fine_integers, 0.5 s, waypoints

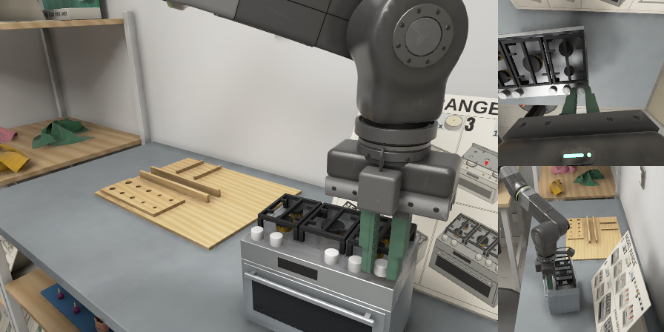R 364 -587 149, 0 0 -100, -6 -100 0, 15. Base. Camera 5 -650 393, 80 49 -36, 51 -86 -4
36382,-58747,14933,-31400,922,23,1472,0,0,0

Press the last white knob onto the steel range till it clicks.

36401,-58702,14105,-31396,920,32,0,-14,4,-2
